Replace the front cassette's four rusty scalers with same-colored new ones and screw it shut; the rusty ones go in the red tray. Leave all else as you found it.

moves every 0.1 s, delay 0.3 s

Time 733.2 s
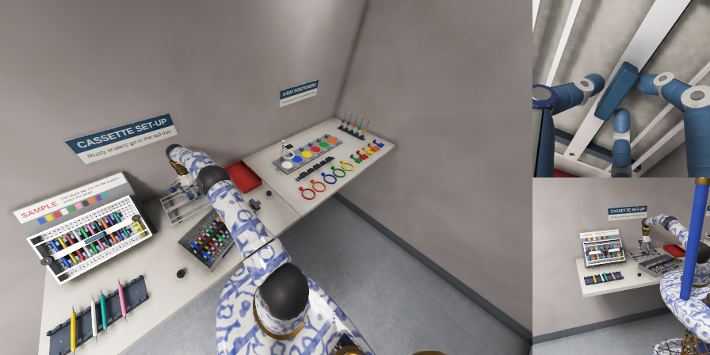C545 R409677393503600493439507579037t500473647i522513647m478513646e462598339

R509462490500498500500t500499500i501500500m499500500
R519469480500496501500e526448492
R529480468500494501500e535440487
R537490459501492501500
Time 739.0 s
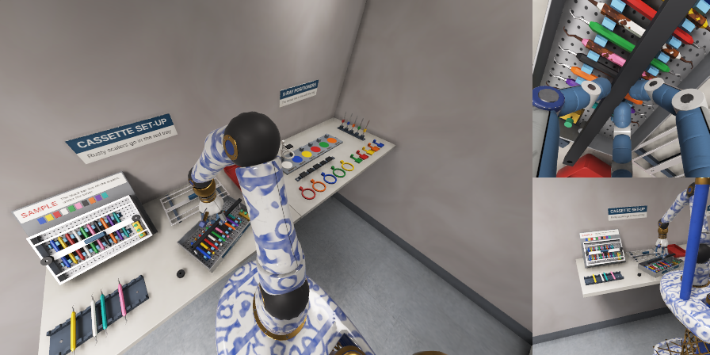C545 R451664346502600498416503555019t500481646i513509645m486509646e495545311

R558498508i499496499
R561498508
R560499508
R555502507
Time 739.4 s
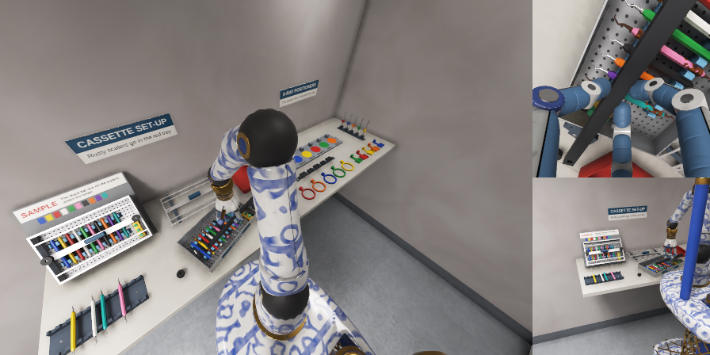C545 R469664348503600498417503555019t500481646i513509645m486509646e502542308

R543511506
R529522504m501496498
R515531502
R505533501
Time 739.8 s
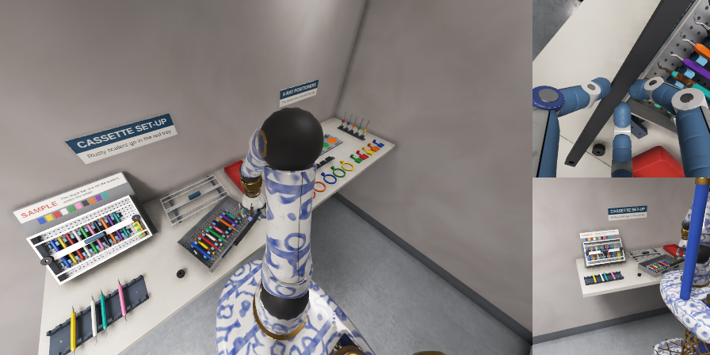C545 R492664351502600498417503555019t500480646i514509645m487509646e510540304

R500526500
R500517500
R500511499t500505499i497498499m502498499
R500508499
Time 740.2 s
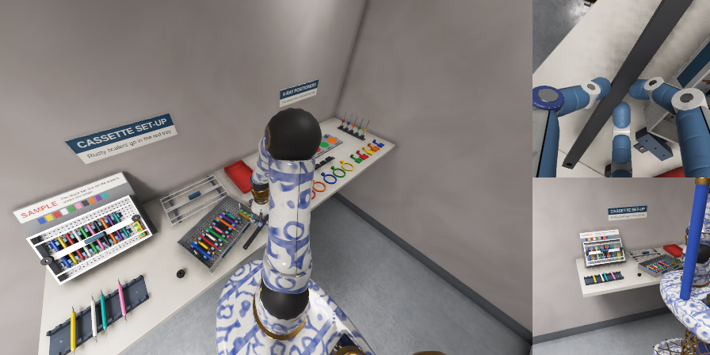C545 R498677352503600497416504555019t500480646i514508645m486508645e513544313

R500504500t500502499i500499499m499500500
Rt500497500i506502501m494503501
Rt500493500i510504501m491504501
Rt500493500i510504501m491504501
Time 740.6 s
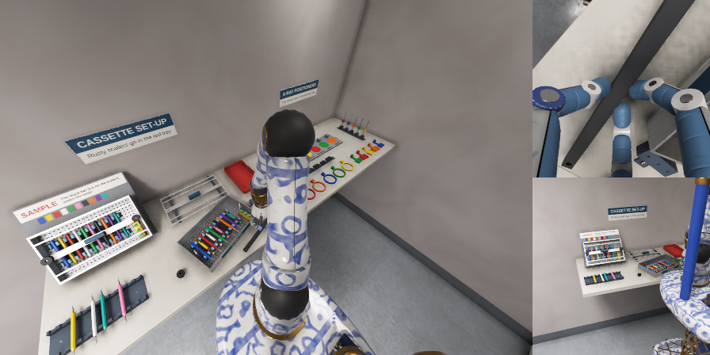C545 R498681352503600498417504555019t500480647i513509645m486509645e511547318

R500500500
Ri504503501
Ri503502500
Ri503502501
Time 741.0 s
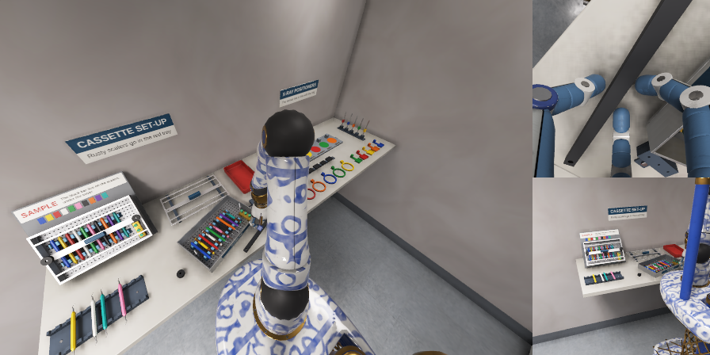C545 R498681352503600498417504555036t500473646i522512646m478513646e511547318

Rm499500501
hold
Rm499501501
hold
R500499500
R500489500
R499476500i499500500
R498463501500503500500
R494457502499507500500t500502501i497498500m503498500
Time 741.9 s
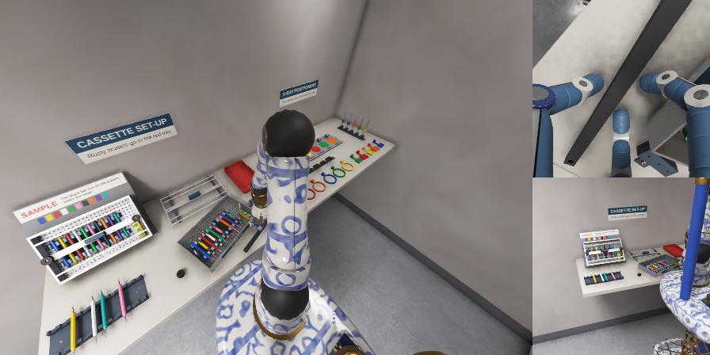C545 R498681352503600498417504555040t500472646i525514647m476514647e511547318

R487464504497517499500t500508501i493495500m508495500
R479476507494527498500t500505500i497498499m503498499
R469488511492538496500t500505498i493496497m507496497
R463496513491546494500t500503500i498499500m503498500e485514528
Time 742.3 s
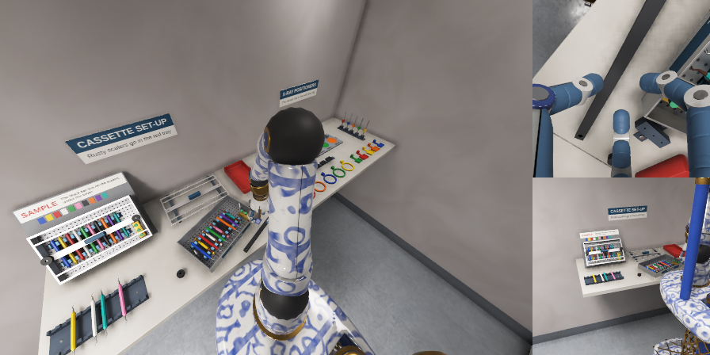C545 R497668352503600497419504559039t500473647i524514647m476514647e512541307

R460500513491550491500t500505500i497499501m503498501e481518532
R460501513492551489500i498499501m502499501
R461501512492550487500i496498500m502499500
R463502511493546487500t500503499i496497498m505497498
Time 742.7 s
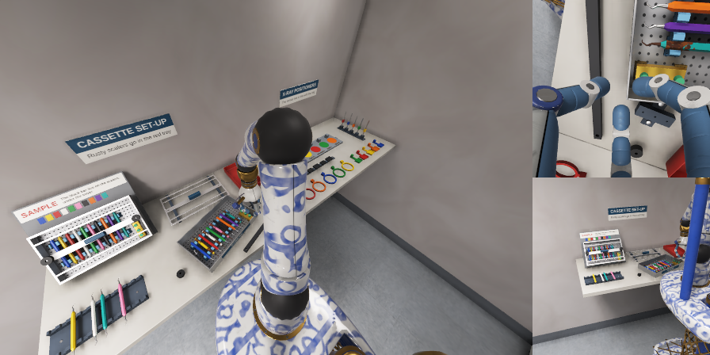C545 R485661356505599486459515590024t500480646i518510645m483510646e507543311

R470505510494538488500t500501500i499499500m501500500
R477508508496528490500
R486514505498517493500t500499501i500500501
R493517502499509497500t500499500
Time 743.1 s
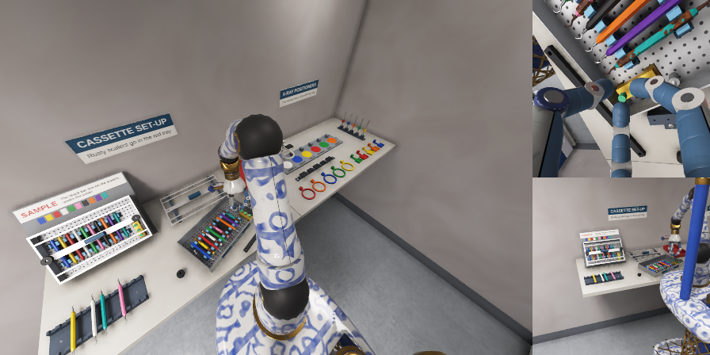C545 R469661361507595470530527591017t500484646i515509646m486508646e496552323

R498512500
hold
R501500500501500500500
hold
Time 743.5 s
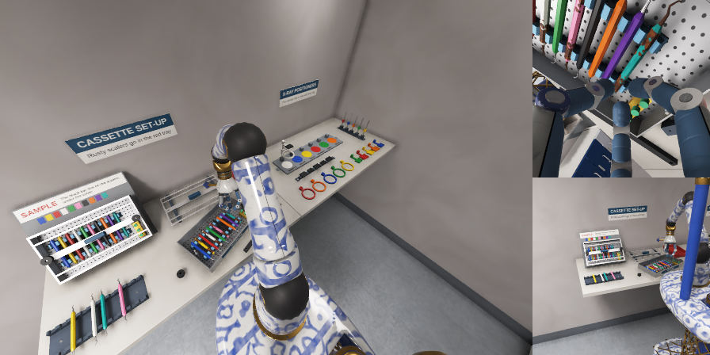C545 R462666363508593463558526577017t500484647i515508647m486508647e489559329

hold
R499510499
R499519499
R499520499
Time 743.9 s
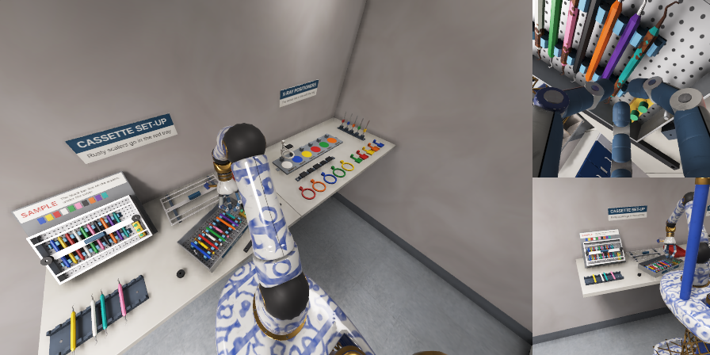C545 R462667363507593464559525577017t500483646i514508647m486508647e489559330

R500515499
R500510500
R500508500
R500507500
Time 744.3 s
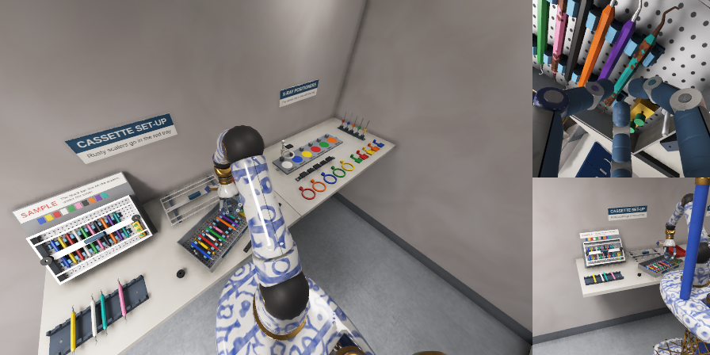C545 R462673362507593464559526577017t500483646i514508647m486508647e488562332

R500506500
hold
R500501500
Rt500502500i498499500m502498500
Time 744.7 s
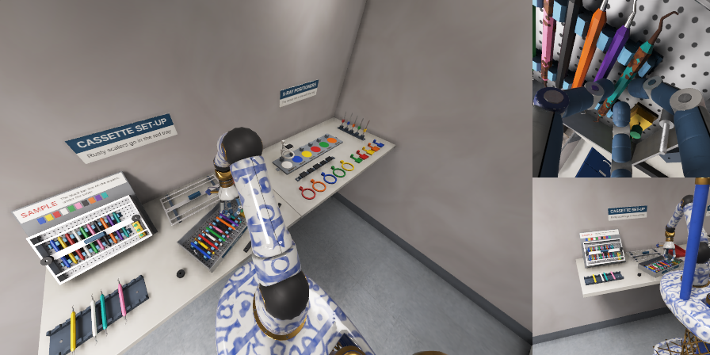C545 R462677362507593464559526577017t500483646i514508647m486508647e487564333

Rt500505500i496498500m504497500
Rt500499500i496498500m504497500
Rt500499500i495497500m505497500
Ri495497500m505497500
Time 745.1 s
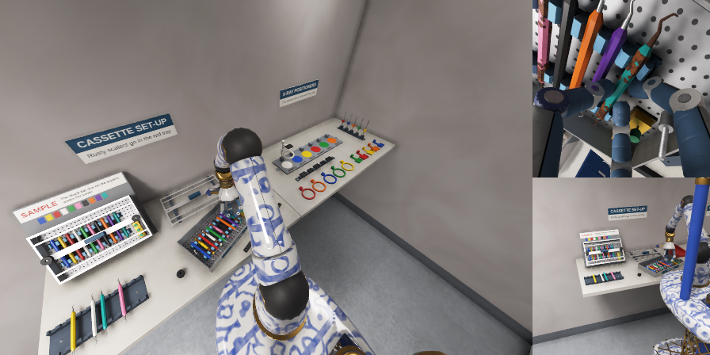C545 R462678362507593464558525577016t500484646i514508647m487508647e487564334

Ri495497500m505497500
Ri495496499m506497499
Rt500503499i497497498m504497498
Rt500506497i493495495m507495495
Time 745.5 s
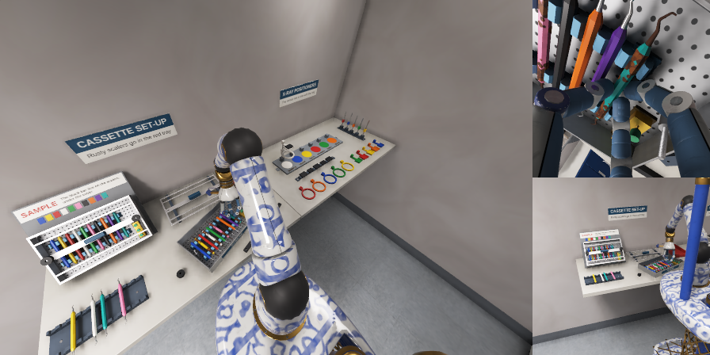C545 R462678363507593464558525577010t500483647i509506647m491505648e487564334

Rt500507497
Rt500507497i492495495m507495495
Ri493495496
hold
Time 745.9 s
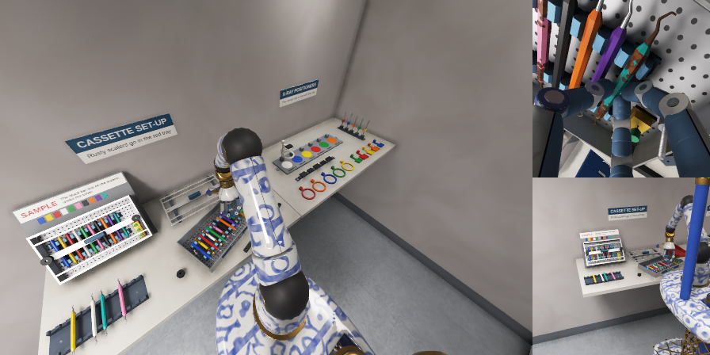C545 R462678363507593464558525577006t500484646i507505647m494504647e487564334

Rt500506498
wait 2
R500499499
R500498499
R500497500
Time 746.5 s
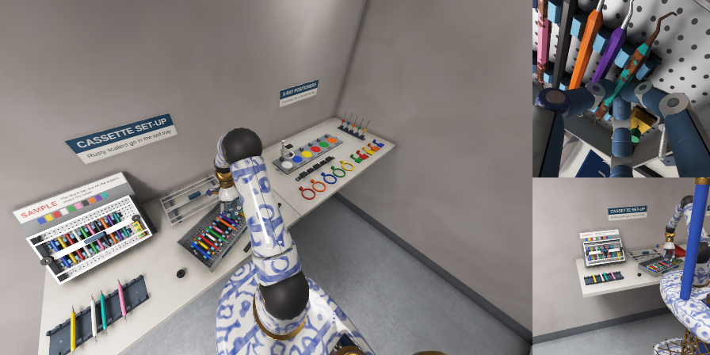C545 R462678362507593464558525577005t500484647i507505647m494504646e487564334

R500496500
R500496500
R500496500
R500497500
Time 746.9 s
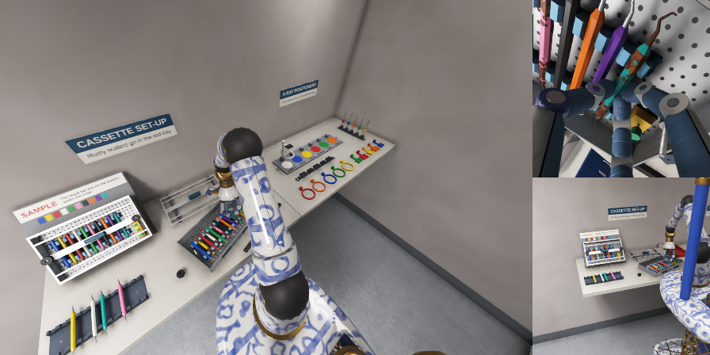C545 R462677362507593464558525577005t500484647i507505647m494504646e487564333

R500498500
hold
hold
R500488500
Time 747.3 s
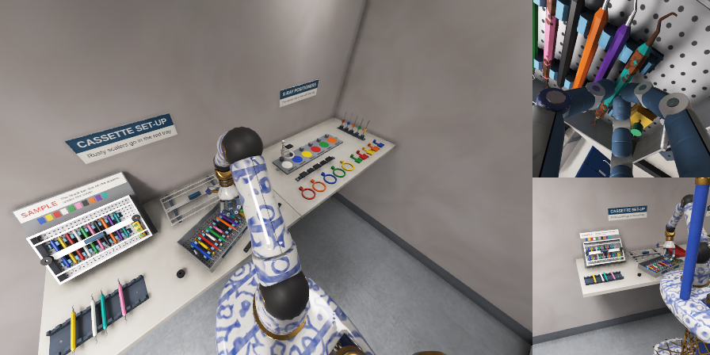C545 R462676362507593464558525577005t500484647i506505647m494504646e487563333

R500476501500499501500
R500466503500495503500
R500464508501489505500
R501472516503479509500
R502484524505469513500e516496502
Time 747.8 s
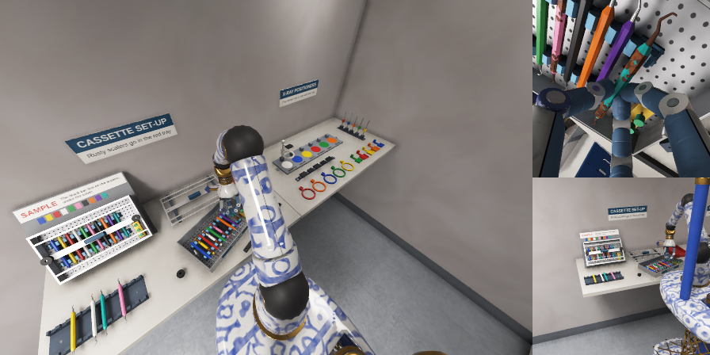C545 R462671363507593464558526577005t500484647i506505647m494504646e488561331

R503494530507459515500e517501507
R503498534509453516500e517504509
R502500534510451515500e517505509
R502499535511450514500
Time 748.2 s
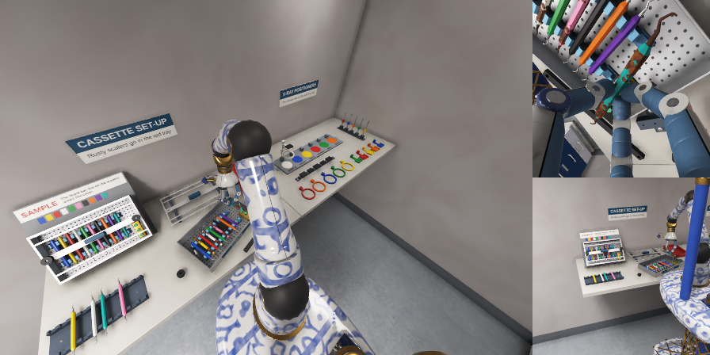C545 R462660369504595470530528591005t500484647i506505647m494504646e493557328

R502500536512449511500
R503500535512449509500
R502500535513448507500
R502500535514448506500
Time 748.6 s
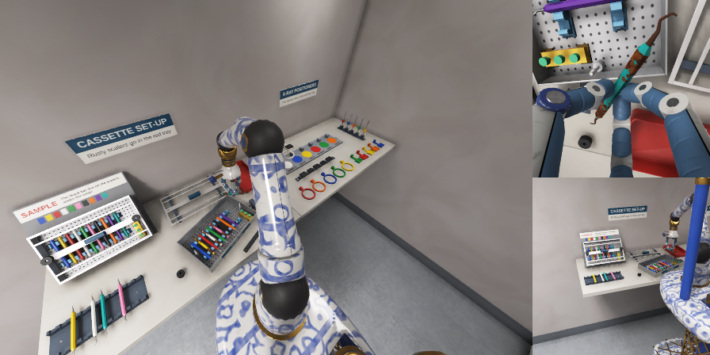C545 R463659384499599485459514590005t500484647i506505647m494504646e500559332

R502500535515449504500
R503500535516450502500
R503500533516452500500
R502501530515456498500
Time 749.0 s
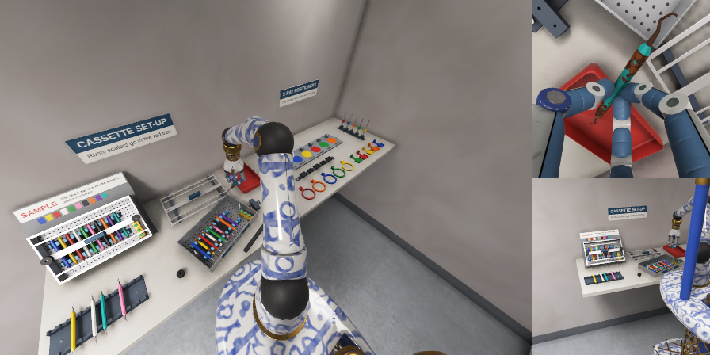C545 R464659399493600500408494538005t500484647i506504647m494504646e507563337

R501507524513464497500
R501514518510474498500
R501518510506485499500e507513509
R500519504503493499500
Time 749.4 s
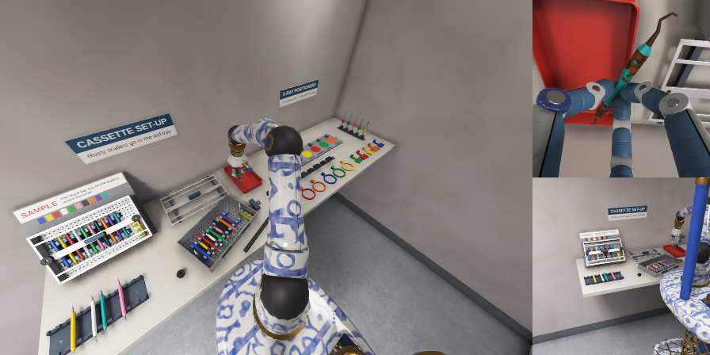C545 R465660413487598515405492469005t500484647i506504647m494504646e513567341

R499513501
hold
hold
hold
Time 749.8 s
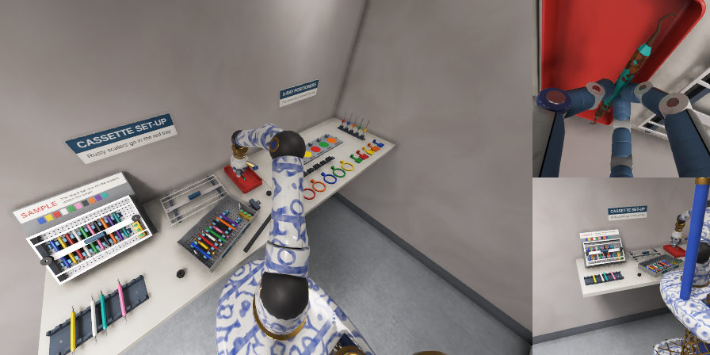C545 R465666419485597520417499445005t500484647i506504647m494504646e515573344

R500508501
R500516502500499500500
R500521502
R501520502
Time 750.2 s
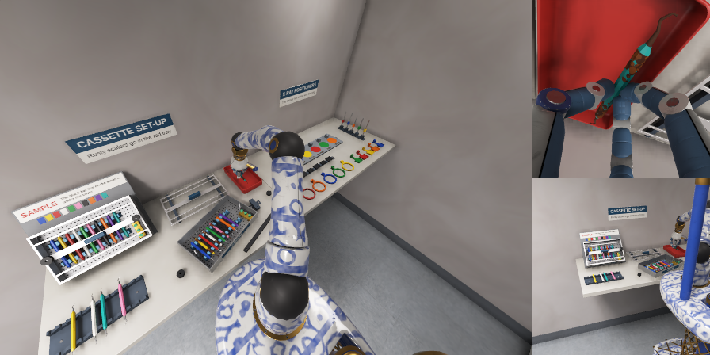C545 R465668419485597521417499445005t500484647i506504647m494504646e515573345

R501516501
R500510500
R500507500
R500505499t500505498i495496497m505497497
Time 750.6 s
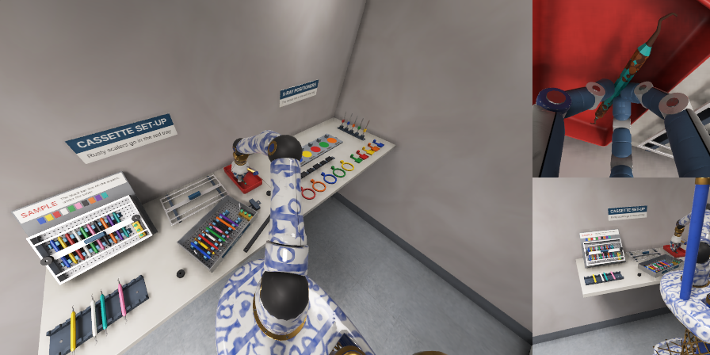C545 R465676420485597520417499444005t500484647i506504647m494504646e515577347

R500503500t500502499i498499499m502499499
Rt500499500i501500500m499500500
Rt500499500i501501500m499501500
Rt500498500i502501500m498501500
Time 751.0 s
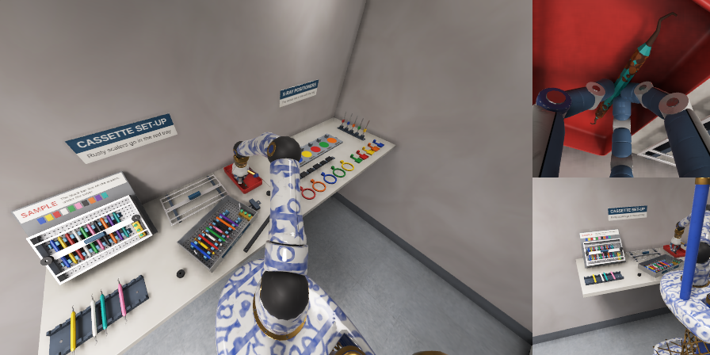C545 R465679420485597521417499444005t500484647i507505647m494504646e514579348

Rt500497500i503502500m497502500
Rt500497500i507504500m493504500
Rt500499500i506503500
Rt500502500
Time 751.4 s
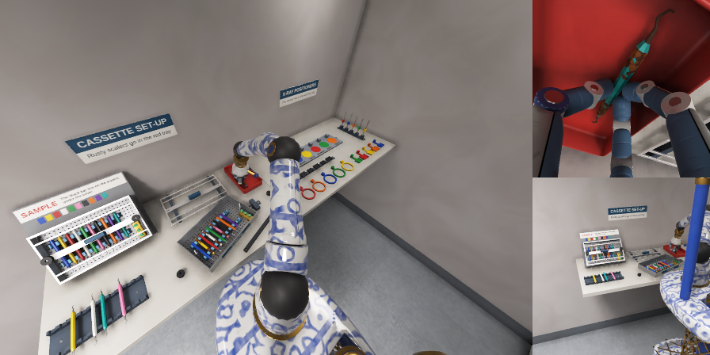C545 R465679420485597521417499444009t500482647i508506647m492505647e514579348

hold
Rm499500500
hold
hold
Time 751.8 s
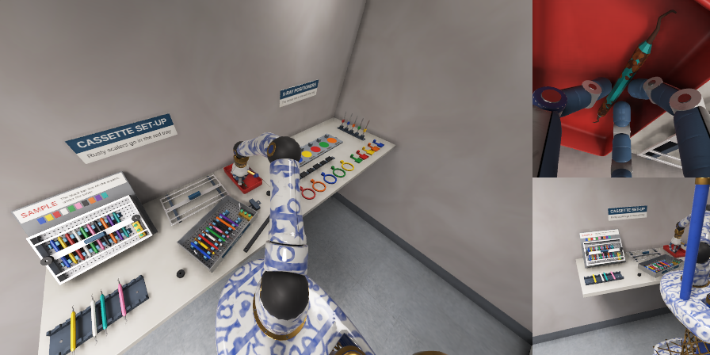C545 R465679420485597521417499444019t500481647i514509647m486509647e514579348

R500488500
R499475499
R496464493
R491461485
R482470472499500499500
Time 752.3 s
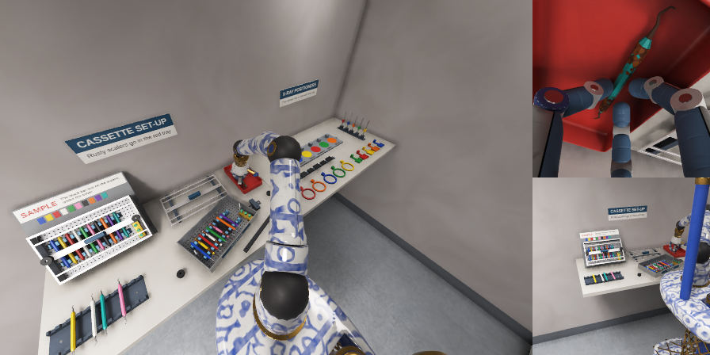C545 R465676420485597521417499444019t500482647i515509647m485509647e514578348

R474484459498499498500
R468494450497499498500
R465498446497499499500e483480483
R464499445497499499500e482483483
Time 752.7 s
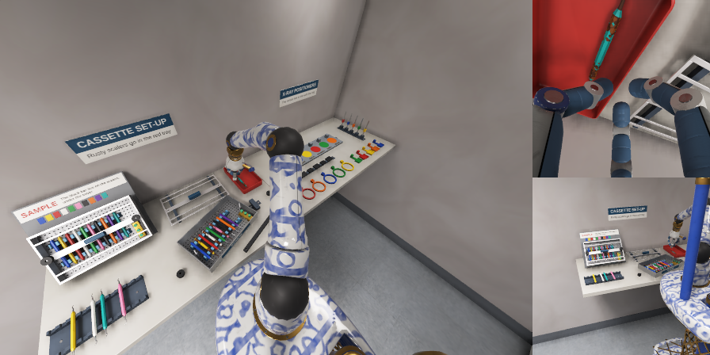C545 R459663412486597520417500444019t500482647i515509647m485509647e513568341

R464500445497499498500e479485483
R464500444497499498500e477487483
R465500444497499498500e477489483
R465500445497500498500e477491484
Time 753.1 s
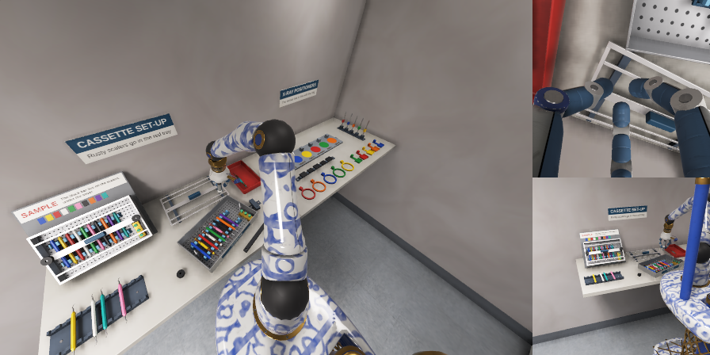C545 R445662389488598517418500443019t500482647i515509647m485509647e506559333

R464500445497500498500
R464500445497499499500
R465500445497499499500
R465499445497499498500
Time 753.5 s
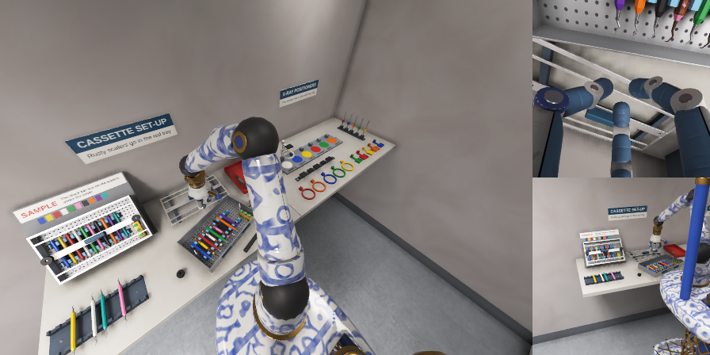C545 R430662366491599514418500442019t500482647i515509647m485509647e496554326

R465499445497499498500
R465500445497499498500
R465500446497499499500
R465500445497499499500
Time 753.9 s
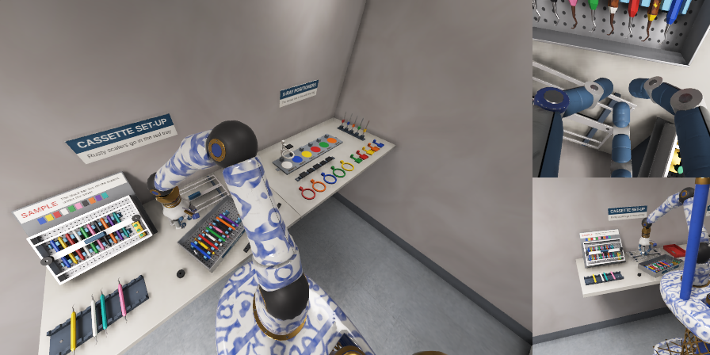C545 R416662342493599510419501441019t500482647i515509647m485509647e485553319

R465500445498499499500
R465500445498499499500e470513488
R465500445497499498500
R465500446497499498500
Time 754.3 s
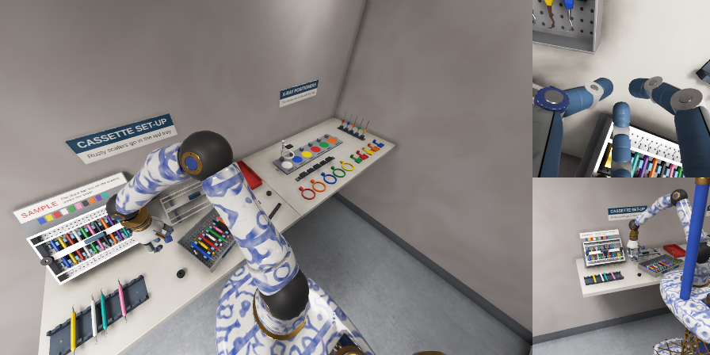C545 R401662319495600507420500440019t500482647i515509647m485509647e473555314

R464500445498499499500
R465500445498499499500
R467500447497499499500
R471501454
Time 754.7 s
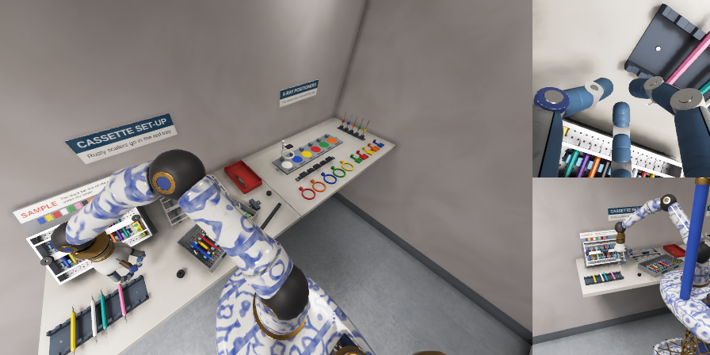C545 R386662296498600504420501439019t500482647i515509647m485509647e460561307

R477504462498499500500
R485510476
R492514488
R497510497
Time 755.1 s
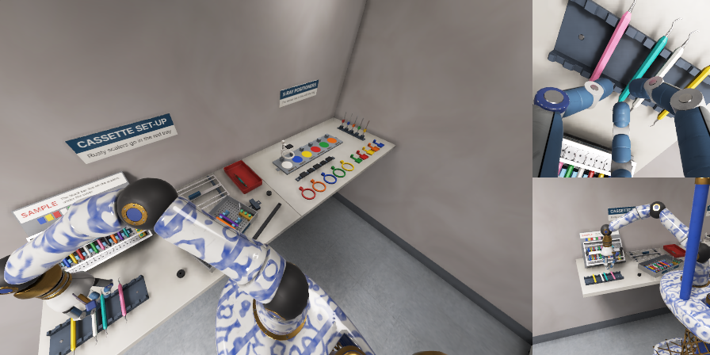C545 R373662275500600501421501439019t500482647i515509647m485509647e447570297

R500504499
hold
hold
R499508502
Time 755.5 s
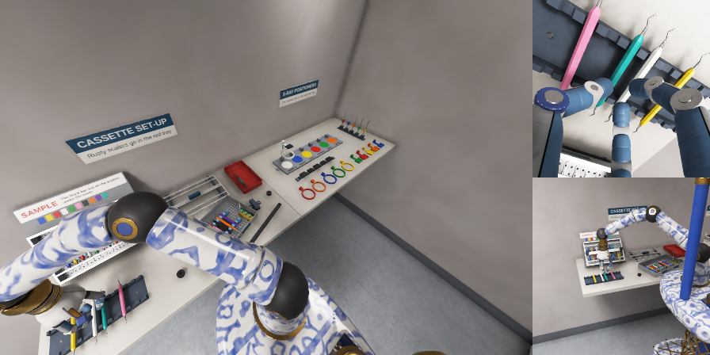C545 R370667271500600500421500438019t500482647i515509647m485509647e442575294

R497516504
R497517504
R499513502
R500510501
